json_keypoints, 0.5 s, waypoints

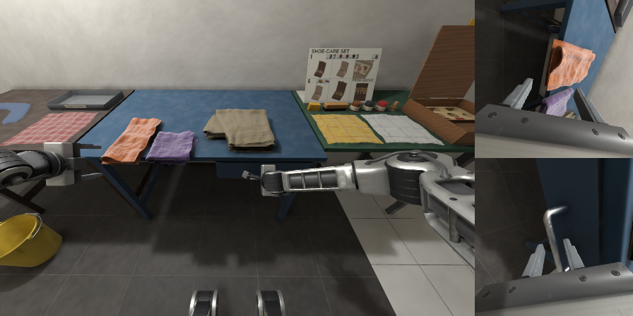R 539 -114 697, 64 0 -77, 77 0 64, 37. L 480 463 870, 74 0 -67, 67 0 74, 80. Base. Head 0 45. Camera 121 0 1245, 71 0 -71, 0 -100 0
{"right": {"points": [462.8, -114.0, 789.3, 517.6, -113.6, 678.9, 561.2, -113.7, 715.0]}, "left": {"points": [391.5, 463.0, 951.0, 513.9, 463.4, 907.5, 446.9, 463.2, 833.5]}, "base": [0.0, 0.0, 0.000], "head": [0.000, 0.787]}

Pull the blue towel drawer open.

{"right": {"points": [471.1, -114.3, 778.4, 526.1, -113.7, 668.1, 569.6, -113.8, 704.3]}, "left": {"points": [391.5, 463.1, 951.0, 513.9, 463.5, 907.5, 446.9, 463.3, 833.5]}, "base": [0.1, 0.0, 0.000], "head": [0.000, 0.786]}
